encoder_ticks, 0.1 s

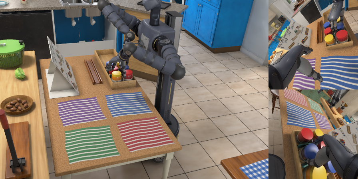R joints 124 8 -109 138 61 -58 103, 298 67 102, 0 0 -100, 74 67 0, 59, tips 15 10 124, 23 84 126, 6 84 125, -10 43 56, -22 42 51. L joints 81 75 -57 104 117 -85 -37, 450 321 213, 0 0 -100, -35 94 0, 96, tips 15 12 123, 21 -106 124, 4 -106 125, -13 -107 122, -28 -104 102. Torso joints 582. Base. Camera 1034 1752 1035, -37 -77 -52, -91 41 5
3461,2136,810,3623,2741,1394,3225,59,15,10,124,23,84,126,6,84,125,-10,43,56,-22,42,51,2975,2904,1399,3226,3382,1076,1627,96,15,12,123,21,-106,124,4,-106,125,-13,-107,122,-28,-104,102,582,0,0,2048

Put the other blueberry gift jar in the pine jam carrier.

3460,2137,808,3625,2740,1393,3225,65,14,7,124,24,88,126,6,88,125,-10,43,56,-22,42,51,2975,2903,1399,3226,3382,1076,1628,96,15,12,123,21,-106,124,4,-106,125,-13,-107,122,-28,-104,102,582,0,0,2048
